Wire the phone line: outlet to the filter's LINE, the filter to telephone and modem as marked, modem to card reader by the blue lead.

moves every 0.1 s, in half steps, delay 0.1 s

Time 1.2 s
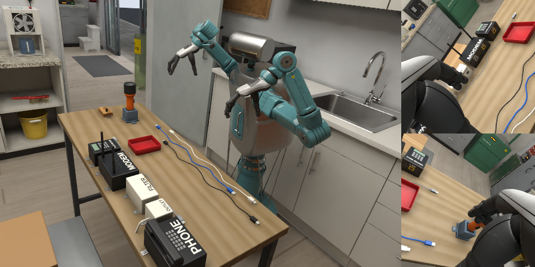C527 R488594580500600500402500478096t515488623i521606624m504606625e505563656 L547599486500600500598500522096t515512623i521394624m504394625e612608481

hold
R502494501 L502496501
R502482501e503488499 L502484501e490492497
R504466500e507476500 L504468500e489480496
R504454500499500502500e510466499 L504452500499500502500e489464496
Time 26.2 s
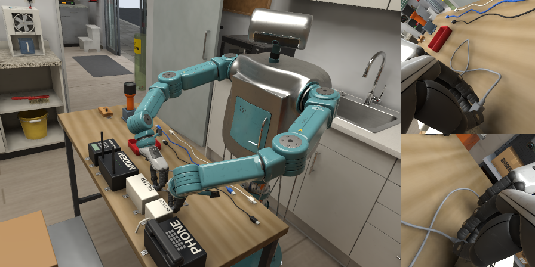C527 R478657448496599490568495427005t517538623i521557625m504558624e477595536 L495657424492600504528506404008t516466623i522440625m505445626e568595415

R490498497t496516494i499490496m501489495 L495500497
Ri499489496
hold
Rt495515494
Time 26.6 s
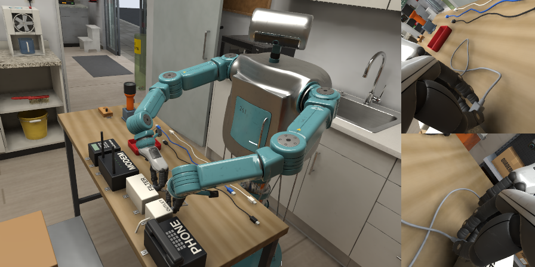C527 R478657448496599490568495427005t518538623i521558625m504558624e477596535 L494657423492600503528506404008t516466623i521440625m503446625e567595415

Lt498479492
Lt498477491i499511497m502513493
R498500499t494513495i499491496m501490495 Lt501465483i499519492m503517490
R507502504499502502500t494512495 Lt501464481i499520491m503518489
R510510506502512504500i499492497e487486514 L492498493t501462480i498522490m503520489
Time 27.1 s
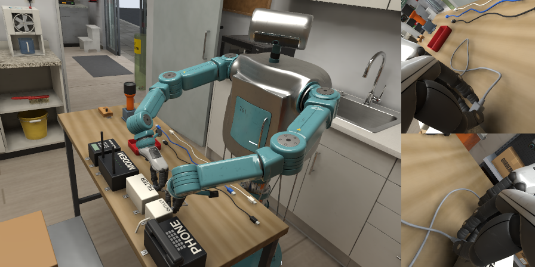C527 R478657448496599490568495427005t518538623i521558625m504558624e477596536 L494657423492600503528505404008t516466623i522440625m502446624e567595415

R509518505506522506500t495512496i500494498m501491496 L488498488i497521491
R505522503506520506500t496510497i500497499m501492497 L486498487
R502524501t497511496m501492496 L486498487
R498520499t498511496i500499499 L491500495
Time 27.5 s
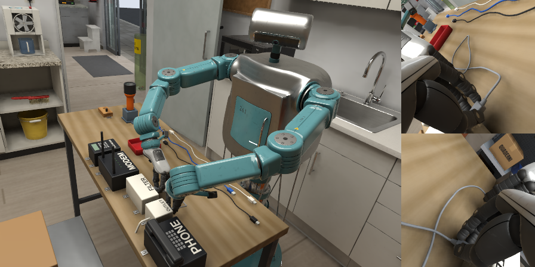C527 R479660449491599493560500420006t514536624i521556624m504558625e475593538 L494656422492600504528506404007t517466623i526442625m505445626e565595417

R498514499t498510497i500499500m500492496 L498502503
R500508500 L500502504
Rt499511496i500498500m500491496
Rt500514495i500498499m501490495
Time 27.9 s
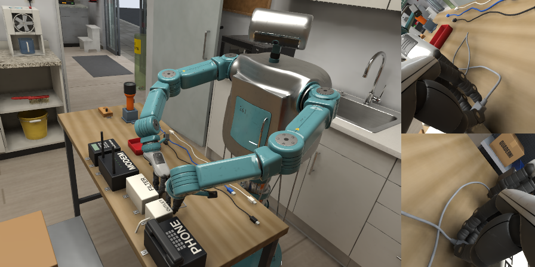C527 R479662449491599494559500419006t513536624i521555624m504559625e476594538 L494656422492600503528505404007t517466624i526442625m505446626e566595416

Rt500516495i500496499m501488495
Rt500515495
Lt499475490i495512495m500513493
Rt500513495i499497499m500490495 L499500502t500496499i499502499m500502499
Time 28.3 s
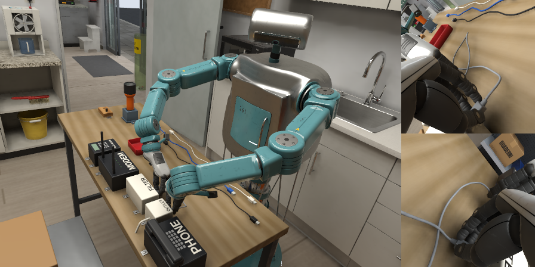C527 R479662449491599493559500419006t514537624i521555624m504559626e476594538 L494656422492600503528505404007t517466624i526443625m505446626e566595416

Rt500511496i499498499 Lt500501500i501499500m500499500
Rt500510497i500499500m500491496 Lt500501500i502499500m500498500
Rt500509497 L500500500t500501500i501498500m500498500
Ri500499500m501490495 Lt500501500i501498500m500497500
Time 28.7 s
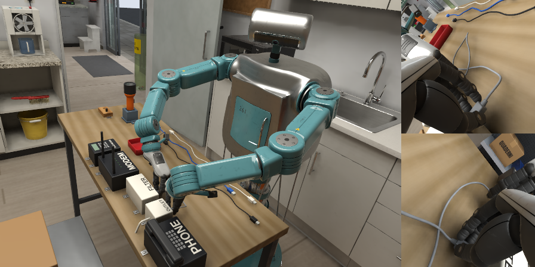C527 R479662449491599493559500419006t514536624i521555625m504559626e476594538 L493656422492600503528505404012t518469624i527441625m505444626e566595416

Rm501491496 L503500499499496502500t499503500i499495500m500493500e510492490
Rt500509498i500501500m501492496 L505502503497486505500t498502500i497496500e537490473
Rm501491496 L510504506496476507500i496498500m499495500
Rt501509498 L514504508495472509500t498499500
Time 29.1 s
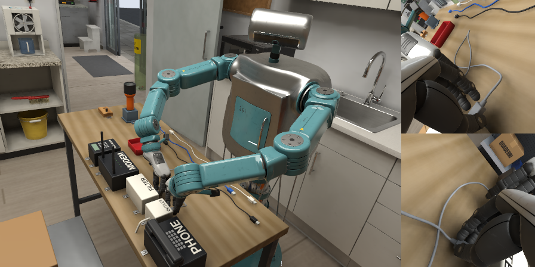C527 R479662449491599493559500419006t514536624i521556625m504559625e476594538 L494657423489599501534505406020t517472624i525436625m505438626e569594414

Rt501508497m500493497 L512500507495474509500t499498500i497501500
Rt501507497
Rt500506498i500501500m500494497
Rt500507498m501492496
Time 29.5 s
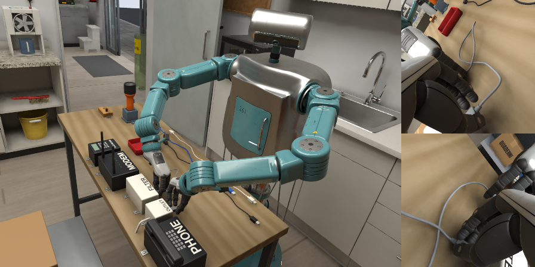C527 R479662449491599494559500419006t515536624i521556625m504559626e476594538 L496657424485599496547504412018t515470624i522437625m504436626e580593408

Rt500511496i499498499m501490495 L499502502
Rt501514495i499496499m501489495
Rt501516495i499495499 L500500500t500495500i500504500m500506499
Rt501516494i500494498
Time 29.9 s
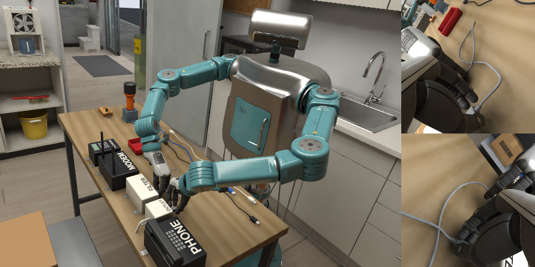C527 R479662449491599494559500419006t515537624i521556624m504559625e476594538 L496657424485599496547504412018t515470624i522437625m504436626e579593408

Li500504500m500506500
Rt501514495i500496498m500490495 Lt499500500i500505500m500502500
Rt501512496i500496499 Lm500499500
Ri500497499m501489495 Li500505500
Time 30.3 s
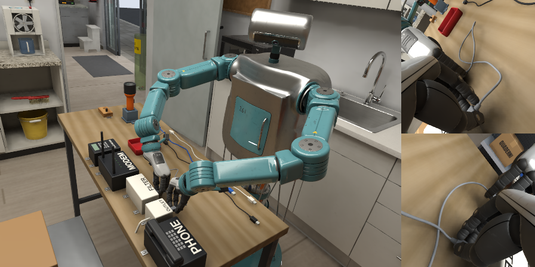C527 R479662449491599494559500419006t515537624i521556624m503559625e476594538 L496657424485599497546504411011t515468625i522443626m504441626e580593408

Lt500497500i499501500m500501500
Rt500511497 Lt501485495i499507497m500506498
Lt502478492i499511495m500508497
Lt502478491i499513494m501508496
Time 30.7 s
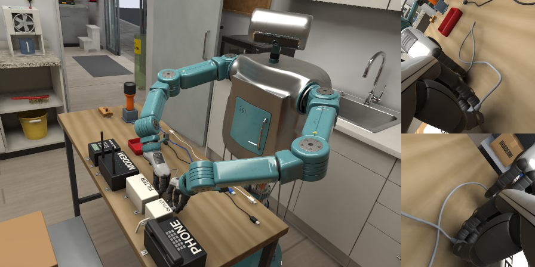C527 R479662449491599494559500419006t515536624i521556624m505559625e476594538 L496657424485599496546504412008t515465624i521444625m504442625e580593408

Rt500511496i499499499m500491495 L496500495t503475490i499516493m501510496
Rt500510497i499499500m500492496 L488498488t503471487i498519491m501511495
Rt500509497m500493496 L482498480t503470486i498520491m500512495
Rt500511497m500491496 L476498474t503466483i496522489m500513494
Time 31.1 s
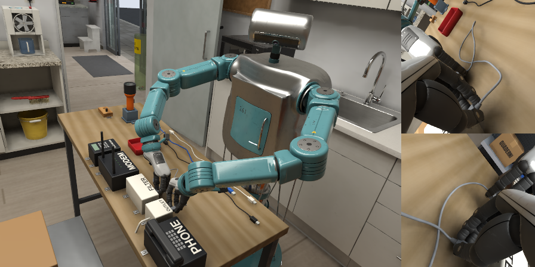C527 R479662449491599493559500419006t515536624i521556624m504559625e476594538 L495657423486599497546504411006t517464624i524444625m505442625e579593408

L476498474t503463480i495524487m500515493
Rt500510497 L480496475t503462479i498528486m501516492
Rt500509497m500492497 L487496483
Rt500507498i501500500m501493497 L497500498
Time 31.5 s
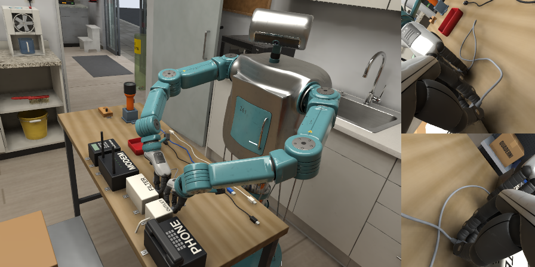C527 R480662450491599493559500419006t515537624i520556625m504559625e476594538 L494657422487599498545504411005t519462624i523442626m503441626e575594410

Rt500506498m501494497 L499500502
Rt500505498i500501500 L499500502
Rm500495497
Rm500494497 Lt504461478i498529485m502517492
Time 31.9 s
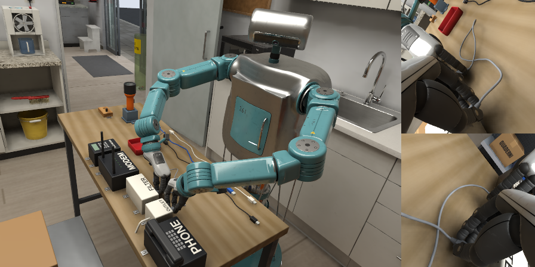C527 R479662449491599494559500419007t516536624i521556625m504559625e476594538 L495657423485599497546504411005t517463624i521443626m502442626e578594409

Rt500509498i500499500m500492497
Rt500514496i500496499m501490496 Lt504462479i498528485
Rt500515494i500495498m501490495 Lt502471486i498521490m504512494
Rt500514495 L498500499500500500500t500489496i499506497m504504498
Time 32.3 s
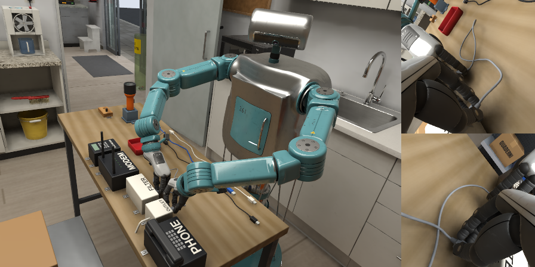C527 R479662449491599494559500419006t516537624i521556625m504558626e476594538 L495657423485599497546504411005t517463624i521444626m500443626e578594409

Rt500511496i500497499m500492496 L502500501t499503500i499496499m503497499
R500504500t499510497i500498500m500491496 L502502504500498500500t498505500i498494499m502496499
Rt500511496i499497499 Lt498505500i499494500m502496499
Rm500490495 Lt499504500
